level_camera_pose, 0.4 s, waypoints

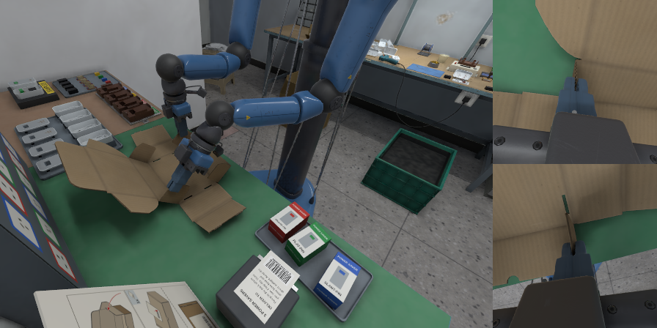R -197 467 664, 3 100 3, -63 -1 78, 3. L -164 460 404, -52 74 -43, -63 1 78, 3. Base. Camera 542, 4 67 74, 100 -6 0
R451617416503600503437499578003 L459615351448574457437501578003 B500500500

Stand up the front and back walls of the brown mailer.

R444620410504600503438500579006 L465618357445572457439500579005
